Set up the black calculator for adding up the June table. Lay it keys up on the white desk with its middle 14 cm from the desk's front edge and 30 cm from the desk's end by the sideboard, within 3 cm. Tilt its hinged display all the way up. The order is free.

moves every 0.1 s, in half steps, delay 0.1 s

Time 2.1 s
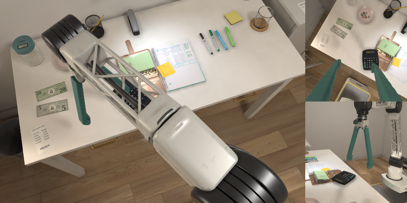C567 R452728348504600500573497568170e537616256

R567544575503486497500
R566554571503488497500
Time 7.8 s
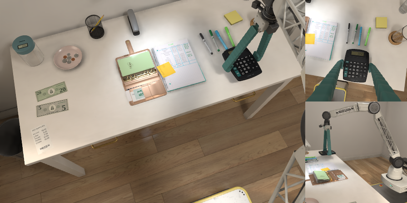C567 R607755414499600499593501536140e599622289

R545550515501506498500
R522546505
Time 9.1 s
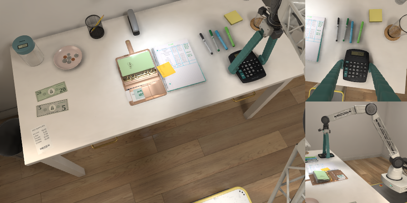C567 R614766416500600500594500534140e602624293

R500504500
R500506500500500500500
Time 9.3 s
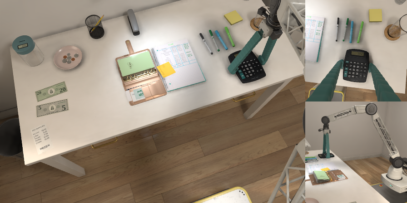C567 R613766416500600500594500533140e601624292

R500498500
R498498499
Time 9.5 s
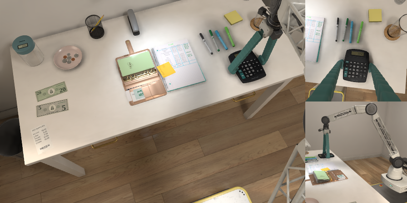C567 R613766416500600500594500533140e601624292

hold
hold
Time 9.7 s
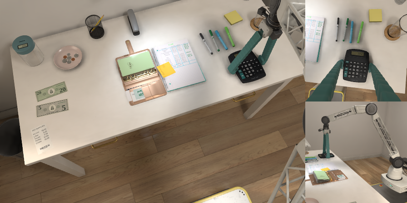C567 R613766416500600500594500533140e601624293

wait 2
R500500500500500500516
hold
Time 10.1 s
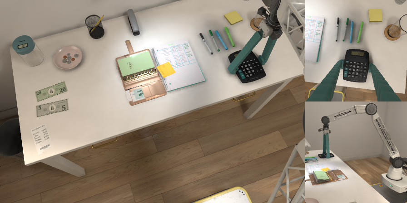C567 R613766416500600500594500533140e601624293

hold
hold
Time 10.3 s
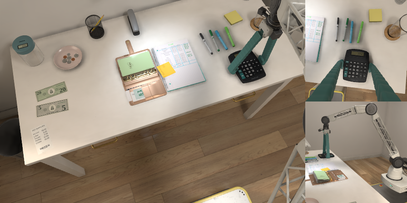C567 R614766416500600500594500533146e601624293

hold
hold
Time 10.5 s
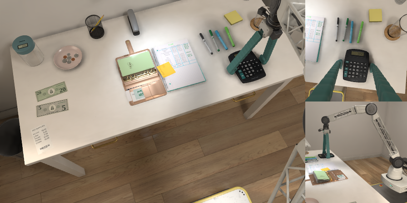C567 R614766416500600500594500533156e601624293

hold
hold
R500482500500512500521
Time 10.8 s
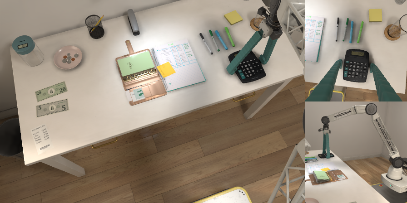C567 R614766416500600500594500533156e601624293

R500466500500528500534
R500466500500550500500
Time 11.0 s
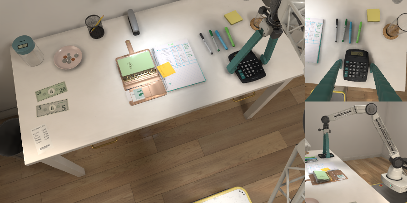C567 R614762416500600500597500524157e601624292

R500476500500570500500
R500484500500580500500
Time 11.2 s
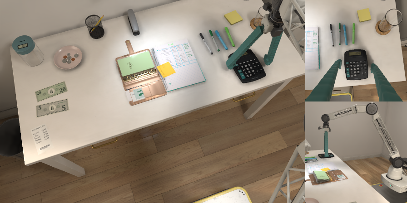C567 R614759416500600500600500498172e601623291

R500492500500582500500
R500500500498582499500
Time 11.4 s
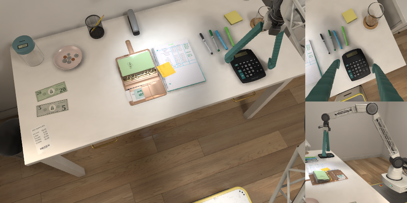C567 R614758416500600500595500468189e601623291

R500500500498582499500
R499498502500580500500
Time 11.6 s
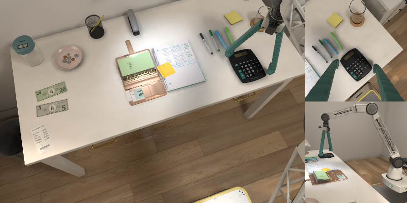C567 R613759416501600499580499441190e601624292

R500498500500578500500
R500498500500572500500
